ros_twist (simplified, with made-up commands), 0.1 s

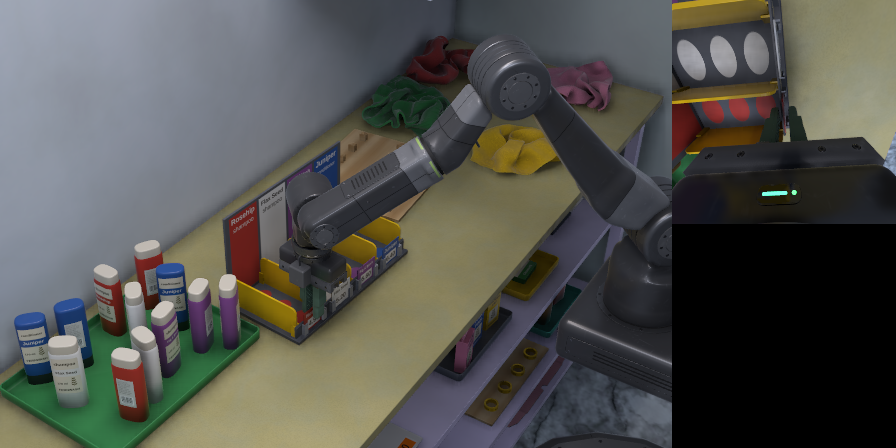R 517 385 52, 0 0 -100, -100 6 0, 13. Base. Camera -291 1509 1212, 46 -68 -58, -83 -56 0

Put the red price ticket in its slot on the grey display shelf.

twist: {linear: {x: 0.001, y: 0.003, z: 0.048}, angular: {x: 0.00, y: 0.00, z: 0.00}}
gripper: {position: 0.013}
cmd_vel: {linear: {x: 0.000, y: 0.000}, angular: {z: 0.00}}
